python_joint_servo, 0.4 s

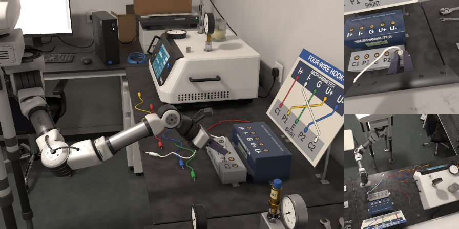R joints 79 64 -69 92 -126 58 5, 855 -349 129, 79 -9 -61, -5 -100 9, 11. Torso joints 621. Camera 418 -1430 804, 22 88 -42, 97 -24 -1
arm.servo_j([1.382, 1.122, -1.202, 1.611, -2.197, 1.016, 0.083])
arm.gripper.move(0.011)
torso.move(0.621)

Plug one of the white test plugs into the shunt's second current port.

arm.servo_j([1.267, 1.109, -1.170, 1.469, -2.204, 0.924, 0.115])
arm.gripper.move(0.000)
